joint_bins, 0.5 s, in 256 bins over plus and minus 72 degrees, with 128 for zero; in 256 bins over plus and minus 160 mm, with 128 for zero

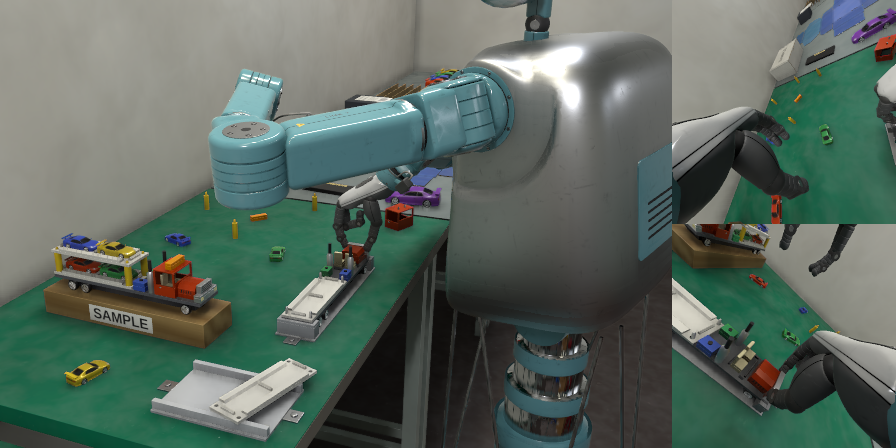R joints 63 2 -86 115 20 -100 79, 359 101 54, -1 3 -100, 94 34 0, 16, tips 15 26 124, 15 69 125, 6 45 63. L joints 80 72 -68 126 73 -62 25, 468 253 168, 0 0 -100, -87 50 0, 63, tips 15 -8 125, 24 -86 125, 6 -86 125. Torso joints 264. Base. Camera -450 1117 589, 60 -71 -36, -76 -65 1

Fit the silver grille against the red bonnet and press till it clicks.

129 127 129 129 129 126 127 55 128 124 129 128 133 129 128 128 128 128 128 128 128 128 128 128 168 128 128 128 128 128 128 128 128 128 128 128 128 128
